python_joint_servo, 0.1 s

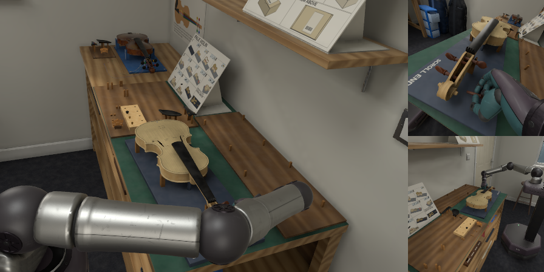R joints 24 89 66 55 -32 80 -74, 568 111 12, -37 -5 -93, -14 99 0, 0, tips 17 35 106, 19 53 107, 7 44 73, -10 41 65, -21 39 58. Torso joints 709. Base. Camera 158 -529 775, 35 78 -52, 93 -36 8
arm.servo_j([0.421, 1.546, 1.144, 0.956, -0.551, 1.404, -1.289])
arm.gripper.move(0.000)
arm.move_thumb(0.017, 0.035, 0.106)
arm.move_index(0.019, 0.053, 0.107)
arm.move_middle(0.007, 0.044, 0.073)
arm.move_ring(-0.010, 0.041, 0.065)
arm.move_little(-0.021, 0.039, 0.058)
torso.move(0.709)
base.move(0.000, 0.000, 0.000)

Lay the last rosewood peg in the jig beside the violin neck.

arm.move_thumb(0.018, 0.039, 0.104)
arm.move_index(0.020, 0.051, 0.107)
arm.move_middle(0.007, 0.044, 0.070)
arm.move_ring(-0.010, 0.040, 0.062)
arm.move_little(-0.021, 0.039, 0.056)
